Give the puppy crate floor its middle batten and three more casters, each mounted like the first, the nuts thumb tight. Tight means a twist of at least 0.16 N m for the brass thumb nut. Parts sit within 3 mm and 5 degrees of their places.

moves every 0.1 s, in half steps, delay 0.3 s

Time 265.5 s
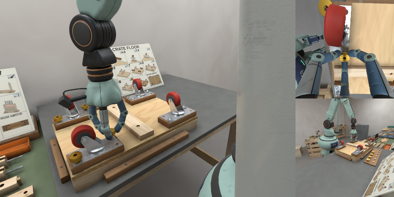C522 R471561346500600500486500599025t500480646i517510647m481511647e512424330

R500482500
R500478500i502501500
R500478500t500499500i501502500
R500486500t500499500
Ri501501500
Rt500499500
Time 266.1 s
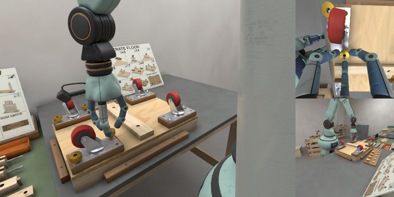C522 R471557346500600500486500599031t500477646i520511646m479513647e515422328

hold
R500500500t500506500i495497500m505497500
R500496500t500503500i498499500m502498500
R503492499501500498500t500504499i494497498m506496498
Rt500505500i496498500m504497500
R500498500500492500500t500504500
R500500500500452500500t500503501i498498501m502499501
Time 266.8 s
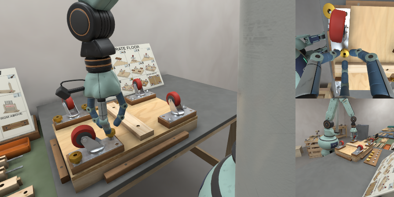C522 R471556346500600500486500599026t500480646i518511647m482511647e516421327

R500500500500408500500t500504500i496498500m504498500
R500500500500388500500t500501499i498499499m502499499
R500500500500384500500t500505498i494496497m507496497
R500500500500384500500t500501499i498499499m502499499
R500500500500384500500t500504499i495497498m505497498
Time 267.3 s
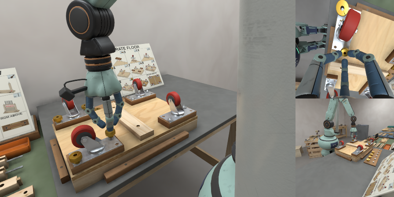C522 R472555346500600500443500582014t500485647i513508647m487508647e517421327

R500500500501386498500t500506498i493496497m507496497
R500500500501384498500i492495496m508496496
R500500500498384499500t500496502i504502502m496502502
R500500500498384499500t500498501i501501501m499501501
R500500500500384500500t500496502i504503503m496503503
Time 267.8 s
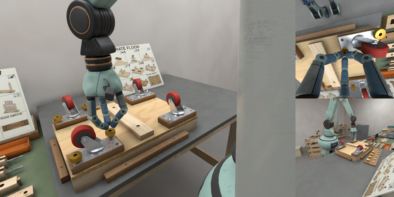C522 R472555346500600501400500498003t500490645i508505644m492505644e517421327

R500500500500384500500t500502500i498499500m502499500
R500500500500384500500t500505498i494497497m506496497
R500500500500386500500t500499501i501501501m498501501
R500500500500384500500
R500500500500386500500
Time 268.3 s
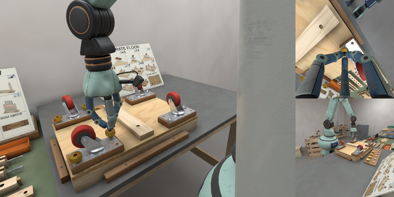C522 R472555346500600500468500405005t500489646i509505645m491505645e517421327

R500506500500386500500i502501501
R500510500500394500500
R500516500500434500500
R500518500500484500500
R500512500500546500500
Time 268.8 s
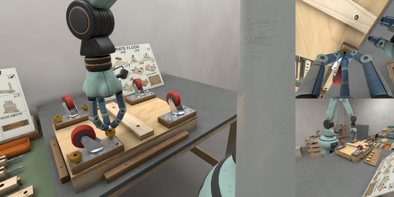C522 R472556346500600500569500428009t500487647i510506647m489506647e516422328

R500508500502594501500
R500508500502614501500
R500508500500620500500t500501499i501502501
R499508502500620500500
R500508500500620500500
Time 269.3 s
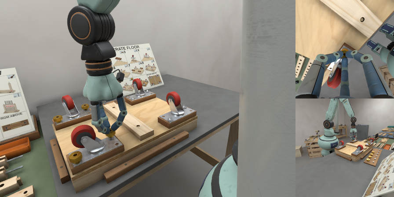C522 R472558346500600500557500418009t500487647i510505646m489506646e515422328

R500508500500620500500
R502508501500620500500i501503502m499501502
R502508501500620500500t500502500
R501508498500620500500i501504502
R501510498500620500500i502504502
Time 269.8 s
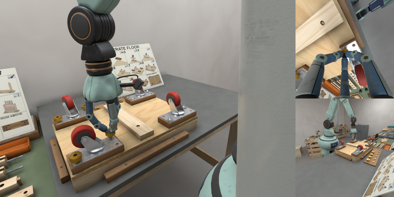C522 R471558346500600500450500413009t500486647i511505646m489506646e514422328

R501510498498620499500t500502499
R501510498498622499500t500502499
R501510498498618499500i503504502
R501510498500620500500
R499510497500620500500t500502499i503504502
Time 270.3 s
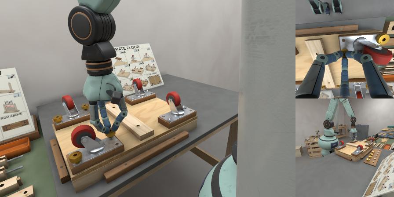C522 R472558346500600501402500518009t500487647i510505646m489506646e515422328

R498510499498620499500
R498510499498620499500t500502499i503504502m499499502
R498510499499618502500
R498510499499618502500
R498510499500618500500i504504502m498499501
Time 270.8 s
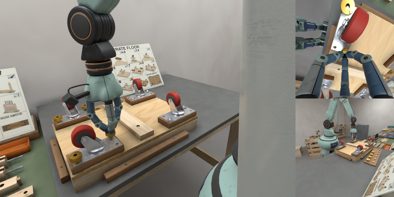C522 R472558346501600501474500597009t500487647i510506646m489507646e514423328

R498510499500620500500t500499500
R498510499501620503500
R500510500501618503500
R500510500500620500500
R497510501500612500500i503503502
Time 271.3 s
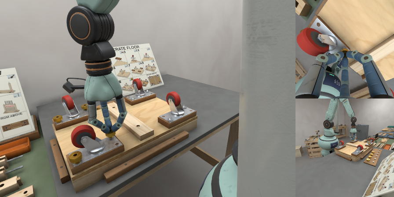C522 R472558346501600500567499574008t500489646i511507647m490507647e514423328

R497510501500570500500t500500501m497499502
R500510500500524500500
R500510500500506500500m496498502
Rt500499500
hold
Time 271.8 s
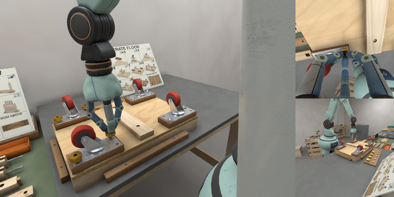C522 R472558346501600500599500486009t500488646i511507646m490507647e514423328

R499502502
R499494502500494500500
R499490502500452500500i503502502m496499501
R500490500500406500500i499499499m500500499
R500494500500388500500i498497499m502501499
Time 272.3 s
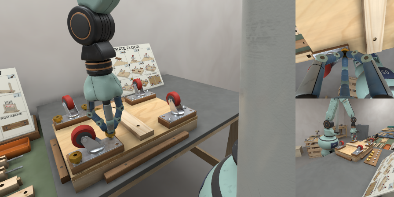C522 R472558346501600500599499486011t500487647i512508648m488506648e515422328

R500498500500382500500i497497498
R500500500500384500500m502501499
R500500500500384500500
R500500500498384499500
R500502500498382499500
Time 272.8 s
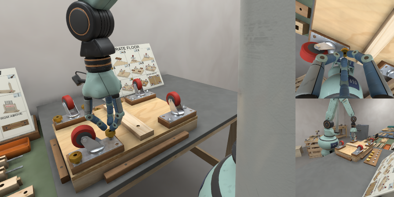C522 R471556346500600501571499571011t500487647i512507647m488506647e516422327

R500502500500382500500
R500500500500384500500
R500500500500384500500
R500500500500384500500
R500500500500384500500
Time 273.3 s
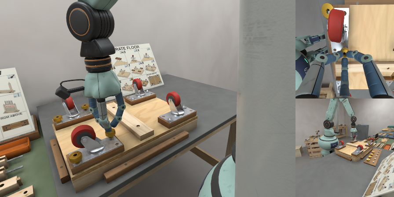C522 R471556346500600500467500594009t500487647i511506647m489506646e516422327

R500500500500382500500
R500500500501382498500
R500500500501384498500
R500500500498384499500
R500500500498382499500
